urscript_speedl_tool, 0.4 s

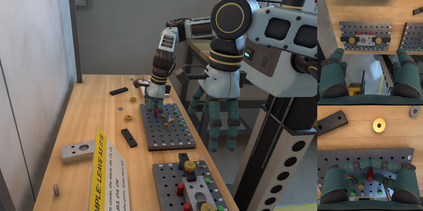R 9 467 757, -13 99 -2, -16 0 99, 0, tips 19 -6 109, 19 7 108, -19 14 109, -19 -14 109. L 133 266 396, 0 100 0, -18 0 98, 112, tips 19 66 131, 19 -66 131, -19 -66 131, -19 66 131. Base. Camera 516, 4 50 87, 100 -9 0

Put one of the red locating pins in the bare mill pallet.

speedl(in_tool([-0.005, 0.001, 0.010, 0.00, 0.00, 0.00]), a=5) # right
rq_move(255) # right
set_thumb([0.000, 0.000, 0.000]) # right
set_index([0.000, 0.000, 0.000]) # right
set_middle([0.000, 0.000, 0.000]) # right
set_ring([0.000, 0.000, 0.000]) # right
speedl(in_tool([0.000, 0.000, 0.000, 0.00, 0.00, 0.00]), a=5) # left
rq_move(0) # left
set_thumb([0.000, 0.000, 0.000]) # left
set_index([0.000, 0.000, 0.000]) # left
set_middle([0.000, 0.000, 0.000]) # left
set_ring([0.000, 0.000, 0.000]) # left
set_base([0.000, 0.000, 0.000])
